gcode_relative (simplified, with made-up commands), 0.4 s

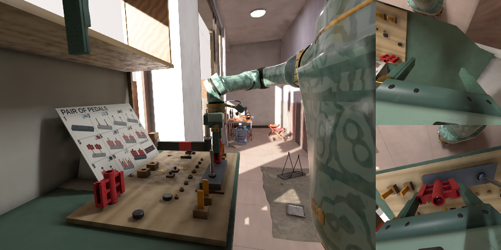R 371 -312 904, 0 0 -100, -1 100 0, 91. L 460 268 1141, 0 0 -100, 0 100 0, 110. Base. Camera 299 397 1078, 24 -96 -13, -97 -24 -5

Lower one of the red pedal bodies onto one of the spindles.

T1 G91 G1 X0.3 Y0.0 Z-0.8 A0.0 B0.0 C0.0 S104.7
